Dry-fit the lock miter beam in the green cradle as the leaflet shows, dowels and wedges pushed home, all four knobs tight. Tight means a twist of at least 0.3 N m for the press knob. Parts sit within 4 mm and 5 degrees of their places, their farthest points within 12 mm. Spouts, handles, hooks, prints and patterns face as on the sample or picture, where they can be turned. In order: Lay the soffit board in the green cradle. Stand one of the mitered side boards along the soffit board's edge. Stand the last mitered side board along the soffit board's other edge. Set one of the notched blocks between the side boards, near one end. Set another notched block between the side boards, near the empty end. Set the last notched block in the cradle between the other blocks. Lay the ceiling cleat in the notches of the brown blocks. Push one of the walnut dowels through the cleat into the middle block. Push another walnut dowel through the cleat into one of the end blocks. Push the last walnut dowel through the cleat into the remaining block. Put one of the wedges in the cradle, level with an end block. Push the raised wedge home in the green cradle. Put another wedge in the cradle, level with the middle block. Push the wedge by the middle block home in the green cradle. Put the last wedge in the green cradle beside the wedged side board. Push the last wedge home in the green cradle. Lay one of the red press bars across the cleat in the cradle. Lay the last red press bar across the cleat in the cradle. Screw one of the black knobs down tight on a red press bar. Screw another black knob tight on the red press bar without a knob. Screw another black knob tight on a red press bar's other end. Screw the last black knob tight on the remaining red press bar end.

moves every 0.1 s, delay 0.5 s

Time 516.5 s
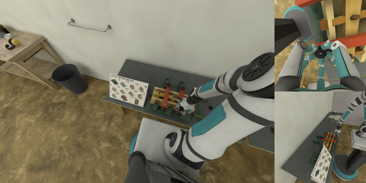C560 R589687315501600499599499487030t500478644i520488645m517516645r491521645l479496644e566534275

R500499497500483500500
Rt501525484i473528474m470479474l540496472
hold
R498499495500505500500
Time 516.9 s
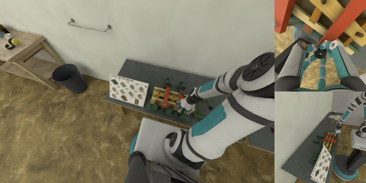C560 R590687315500600499591499458029t500478644i517487644m517514644r492522644l477498645e566534274

R498499495500513500500t501526483i472521474m471479474r511461471l541496471
R498499494500519500500
R500499499500499500500t501526483i472522475m470480474r510460471l542495471
hold
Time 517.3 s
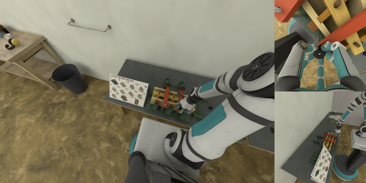C560 R590687316500600499593499464029t500478645i519494644m514515644r489521645l476495645e566534274

Rt501526483i473521475m470481474r510460470l542495470
hold
Rt501526483i474519476m472481475l542497470
R499499497t501524485i474515479m475479477r514463472l540503472
